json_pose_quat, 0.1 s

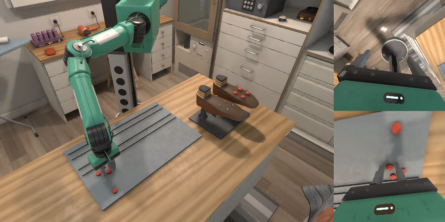R 73 -905 25, 0 0 -100, -63 -78 0, 34. L 416 184 371, 0 0 -100, 0 -100 0, 110. Base. Camera 376 -1391 797, -9 75 -65, 99 12 0
{"right": {"position": [0.073, -0.905, 0.025], "rotation": [0.001, 0.943, -0.334, -0.002], "gripper": 0.034}, "left": {"position": [0.416, 0.184, 0.371], "rotation": [0.001, -1.000, 0.000, -0.001], "gripper": 0.110}, "base": [0.000, 0.000, 0.000]}

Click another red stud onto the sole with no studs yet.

{"right": {"position": [0.074, -0.905, 0.025], "rotation": [0.001, 0.943, -0.333, -0.001], "gripper": 0.010}, "left": {"rotation": [0.000, -1.000, 0.000, -0.001]}}
